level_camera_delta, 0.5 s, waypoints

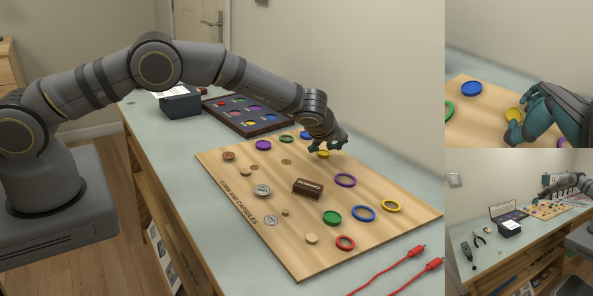R 258 429 731, -10 91 41, 97 0 23, 21, tips 13 16 90, 14 62 91, 5 37 61. Base. Camera 456, 0 50 87, 100 0 0

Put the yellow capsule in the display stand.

R500512502501500500501t500501500i500499500m500500500 B499500500
